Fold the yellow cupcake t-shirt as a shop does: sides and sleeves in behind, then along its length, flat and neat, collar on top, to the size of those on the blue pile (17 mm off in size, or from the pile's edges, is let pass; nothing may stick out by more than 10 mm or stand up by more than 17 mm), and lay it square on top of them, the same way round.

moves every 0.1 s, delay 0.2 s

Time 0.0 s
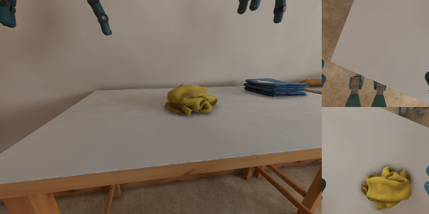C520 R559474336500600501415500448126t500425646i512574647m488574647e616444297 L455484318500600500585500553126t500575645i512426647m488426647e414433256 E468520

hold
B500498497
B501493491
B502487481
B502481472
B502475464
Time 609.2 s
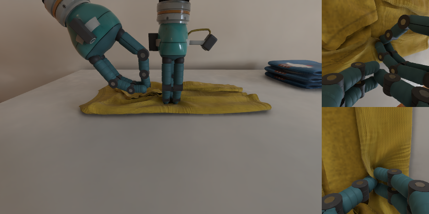C529 R505532320500600500500500400000t500494647i512506647m488506647e578477300 L490522312564577500577436501000t500507645i512497646m488497646e386464282 E500529

R500498503
R501498504
R501499504
R501499504
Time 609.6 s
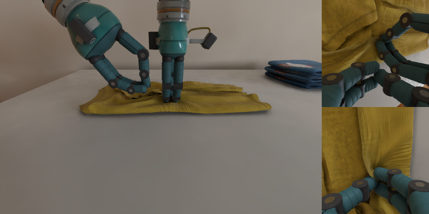C529 R505531321500600500500500400000t500494647i512506647m488506647e577476300 L490522312564577500577436501000t500507645i512497646m488497646e386464282 E500529

R500500503
R501500503
R501501503
hold
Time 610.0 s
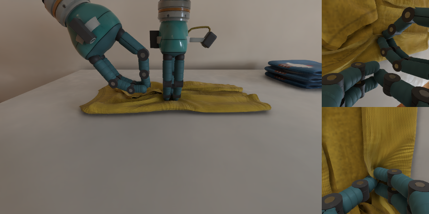C529 R505531322500600500500500400000t500494647i512506647m488506647e577476300 L490522312564577500577436501000t500507645i512497646m488497646e386464282 E500529

hold
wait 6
L502503500
L505506499
L506509499
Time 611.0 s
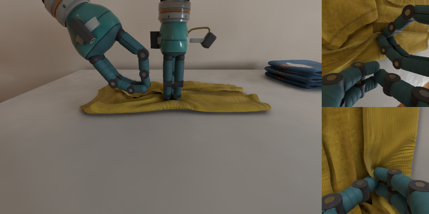C529 R506531323500600500500500400000t500494647i512506647m488506647e577476300 L490522312564577500577436501000t500507645i512497646m488497646e386464282 E500529

L505509499
L505510499500501499500
L505510500
L504510501
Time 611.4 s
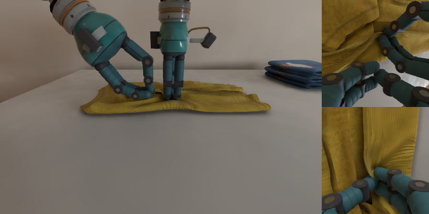C529 R506531323500600500500500400000t500494647i512506647m488506647e577476300 L492525312564577500577436501000t500507645i512497646m488497646e387466284 E500529

L503509502
L503508503
L502507504t500497499i500504499m500504499
Lt500493497i500507497m500507497
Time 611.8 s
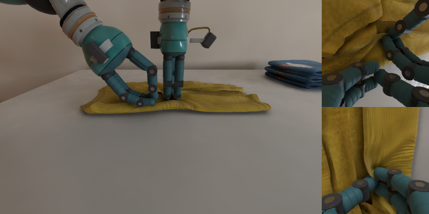C529 R506531323500600500500500400000t500494647i512506647m488506647e577476300 L494529312565576499576435500000t500507645i512497646m488497646e389469285 E500529

L500501501t500491496i500509497m500509497
hold
Li500507497m500507497
Li500507497
L500502500m500507497
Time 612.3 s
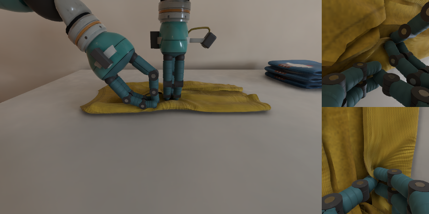C529 R506531323500600500500500400000t500494647i512506647m488506647e577476300 L495531313565576499576435500000t500506644i512500646m488500646e390470285 E500529

L500505500
L500507500
L500507500t500491496
L500507500
L500507500
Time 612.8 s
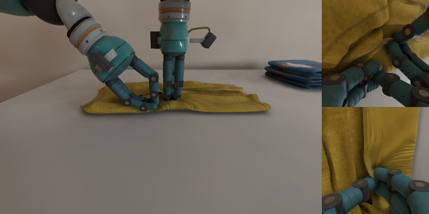C529 R506531323500600500500500400000t500494647i512506647m488506647e577476300 L495533313565576499576435500000t500506644i512500646m488500646e390471286 E500529

L500507500i500506497m500506497
L500507500
L500508500
hold
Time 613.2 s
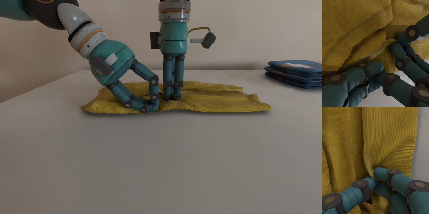C529 R506531323500600500500500400000t500494647i512506647m488506647e577476301 L495534313565576500576435499000t500507645i512502645m488502645e390472286 E500529

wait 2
Rt500512494i500491496m500492496
Rt500502497i500499498m500499498
Rt500493499i500507499m500507499
Rt500490499i500509499m500509499
Rt500490500i500510500m500510500
Rt500494500i500505500m500506500
Rt500498500m500502500
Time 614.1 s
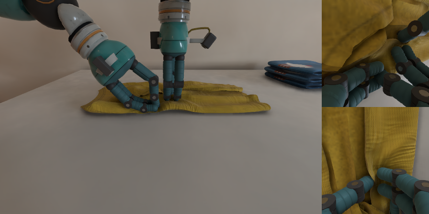C529 R506531323500600500500500400011t500486645i512513646m488513646e577476301 L495534313565576500576435499000t500507645i512502645m488502645e390472286 E500529

hold
hold
hold
R500500501
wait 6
R503488501t500498500i500503500m500503500 L501502500
R505477501t500495500i500505500m500505500 L500496499
R507475501500503501500t500491500i500509500m500509500 L501490499
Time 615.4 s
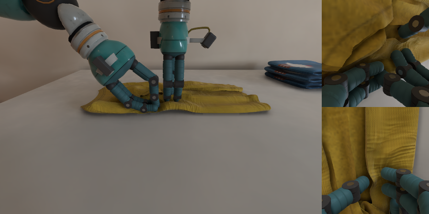C529 R506531323500600500500500400015t500483645i512515646m488515646e577476301 L495534313565576500576435499000t500507645i512502645m488502645e390472286 E500529

R510479500499507501500 L501485500500499500500
R512482499499511501500 L500485500
R515484500499514501500 L500488499
R517485499499516502500 L502492499
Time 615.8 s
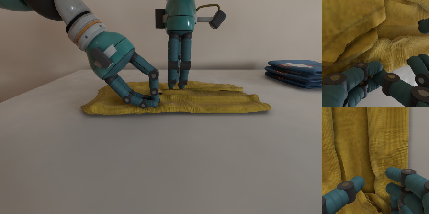C529 R509521323499600500495500400030t500476645i512522646m488522646e580471300 L495530313564577500577436500000t500506645i512500646m488500646e390470285 E500529

R519485499499518502500e520490494 L506496499
R522486499499518502500 L513499499t500497499i500499499m500499499
R524487499499518502500 L520500499t500499500i500497500m500497500
R525489499498518502500 L522500499
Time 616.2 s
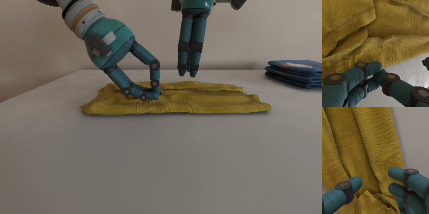C529 R516514323496600499472498404033t500474645i512524646m488524646e588468298 L496526313564577500577436501000t500506645i512500646m488500646e390468286 E500529

R526491499498517502500 L520501499i500500499
R527493499499516502500 L513502500t500499499m500501499
R528495498499516502500 L505503500
R527496498499515501500 L501507501t500499499i500501500
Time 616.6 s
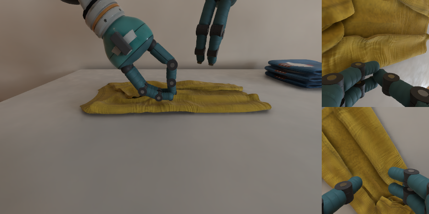C529 R527509322492600499448495415033t500474645i512524646m488524646e599465293 L505526312564577500577436500000t500506645i512497646m488497646e397469291 E500529

R525498498499513501500 L500512502e502503501
R523499499499511501500 L500514503
R520500499499510501500 L500512503
R512500499 L500508501t500497499i500505499m500505499
